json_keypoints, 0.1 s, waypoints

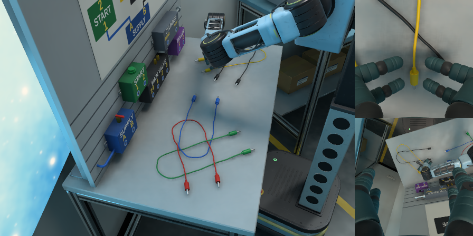R 279 -61 610, 0 0 -100, 0 100 0, 112, tips 19 -66 131, 19 66 131, -19 66 131, -19 -66 131. L 453 34 13, 3 5 -100, -76 64 1, 26, tips 19 21 109, 19 -21 109, -19 -21 109, -19 21 109. Base. Camera -96 1108 835, 43 -59 -68, -85 -53 -7
{"right": {"points": [279.5, -60.5, 730.1, 279.2, -126.5, 610.1, 279.3, 5.2, 610.1], "thumb": [18.6, -65.8, 131.2], "index": [18.6, 65.7, 131.2], "middle": [-18.6, 65.7, 131.2], "ring": [-18.6, -65.7, 131.2]}, "left": {"points": [450.0, 28.0, 132.5, 435.7, 48.3, 12.9, 470.8, 18.8, 12.4], "thumb": [18.6, 21.1, 108.6], "index": [18.6, -21.0, 108.8], "middle": [-18.6, -21.0, 108.8], "ring": [-18.6, 21.0, 108.8]}, "base": [0.0, 0.0, 0.000]}

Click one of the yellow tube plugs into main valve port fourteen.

{"right": {"points": [279.4, -60.0, 730.1, 279.2, -125.9, 610.1, 279.2, 5.8, 610.1]}, "left": {"points": [449.5, 28.1, 122.3, 435.4, 48.7, 2.7, 470.7, 17.9, 2.4], "thumb": [18.6, 21.5, 109.3], "index": [18.6, -21.3, 108.6], "middle": [-18.6, -21.3, 108.6], "ring": [-18.6, 21.3, 108.6]}, "base": [0.1, -0.1, 0.000]}
